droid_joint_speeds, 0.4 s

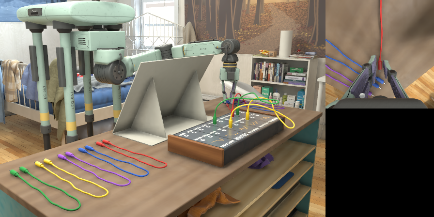R joints -93 99 84 90 -99 -96 53, 598 402 39, 0 0 -100, -78 -63 0, 18. Torso joints 602. Base. Camera 1338 -927 368, -64 73 -24, 76 65 0

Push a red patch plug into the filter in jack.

[-0.02, -0.07, 0.04, 0.05, 0.08, 0.05, 0.01, 0.92, 0.000, 0.000, 0.000, 0.000]
